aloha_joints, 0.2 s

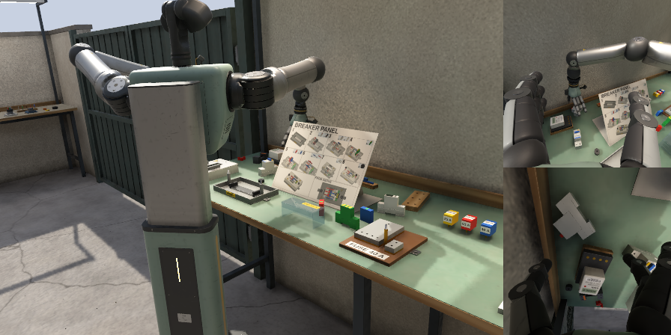R joints 99 32 -114 60 -73 19 -33, 669 -309 126, 3 7 -100, -88 47 0, 112, tips 0 -66 145, 23 103 129, 0 64 147, -23 103 129. L joints 131 51 -132 139 17 -12 -172, 464 -45 460, 39 -92 -7, -92 -38 -6, 126, tips 0 76 145, 23 -74 147, 0 -74 147, -23 -74 147. Torso joints 796. Base. Camera -1229 -495 603, 93 21 -29, 20 -98 -6
[2.287, 0.891, -2.306, 2.422, 0.301, -0.217, -3.006, 1.00, 0.000, 0.076, 0.145, 0.023, -0.074, 0.147, 0.000, -0.074, 0.147, -0.023, -0.074, 0.147, 1.723, 0.560, -1.982, 1.042, -1.276, 0.324, -0.573, 0.89, 0.000, -0.066, 0.145, 0.023, 0.103, 0.129, 0.000, 0.064, 0.147, -0.023, 0.103, 0.129, 0.796, 0.000, 0.000, 0.000]

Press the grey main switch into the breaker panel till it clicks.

[2.287, 0.891, -2.306, 2.422, 0.301, -0.217, -3.006, 1.00, 0.000, 0.076, 0.145, 0.023, -0.074, 0.147, 0.000, -0.074, 0.147, -0.023, -0.074, 0.147, 1.707, 0.616, -1.933, 1.080, -1.270, 0.276, -0.423, 0.89, 0.000, -0.066, 0.145, 0.023, 0.103, 0.128, 0.000, 0.064, 0.146, -0.023, 0.103, 0.128, 0.796, 0.000, 0.000, 0.000]
